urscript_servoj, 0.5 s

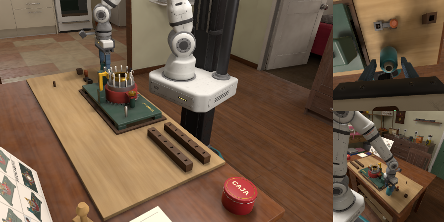R joints 42 8 136 -1 36 -24, 312 -231 82, 0 -1 -100, -31 -95 1, 60. Torso joints 384. Camera 1035 734 527, -67 -55 -49, -65 75 5
servoj([0.7372, 0.1447, 2.3753, -0.0089, 0.6197, -0.4186])
rq_move(117)
set_torso([0.384])

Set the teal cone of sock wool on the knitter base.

servoj([0.7375, 0.1447, 2.3774, -0.0088, 0.6174, -0.4188])
rq_move(131)
